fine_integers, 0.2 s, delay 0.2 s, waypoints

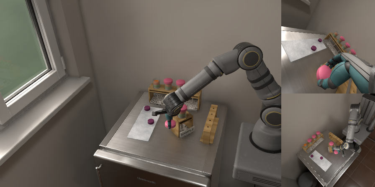R 478 55 125, 3 2 -100, 32 -95 -1, 42, tips 13 11 105, 18 64 105, 3 66 105. Base. Camera 177 933 906, 37 -75 -55, -92 -39 -8
47810,5550,12536,-30842,-5059,-444,4166,1274,1093,10455,1783,6432,10528,309,6604,10517,0,0,0

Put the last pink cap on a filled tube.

53966,2786,14056,-30914,-4781,-522,2717,1383,3409,10040,1710,4949,10218,322,5709,10329,2,-25,1
